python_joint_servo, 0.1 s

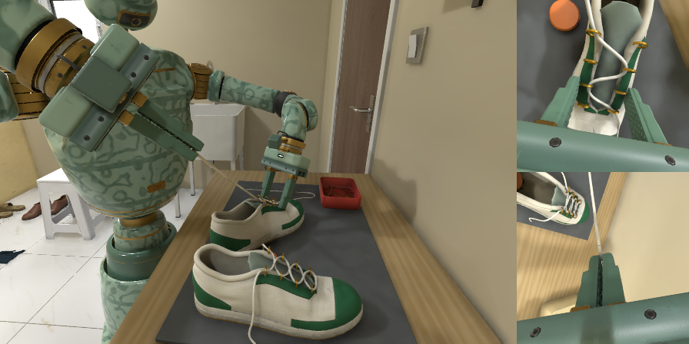R joints 106 54 -78 90 128 -69 71, 622 -207 318, 45 62 -65, 10 68 72, 2. L joints 83 38 -77 96 -114 90 -69, 515 104 92, -4 -41 -91, -99 12 0, 52. Torso joints 266. Base. Camera 871 -385 406, -59 72 -37, 77 64 0
right.servo_j([1.849, 0.943, -1.359, 1.571, 2.229, -1.208, 1.242])
right.gripper.move(0.002)
left.servo_j([1.448, 0.660, -1.336, 1.672, -1.994, 1.569, -1.201])
left.gripper.move(0.052)
torso.move(0.266)
base.move(0.000, 0.000, 0.000)

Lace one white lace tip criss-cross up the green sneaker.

right.servo_j([1.849, 0.944, -1.427, 1.646, 2.166, -1.148, 1.272])
right.gripper.move(0.000)
left.servo_j([1.449, 0.656, -1.337, 1.669, -1.995, 1.570, -1.200])
left.gripper.move(0.046)
torso.move(0.265)
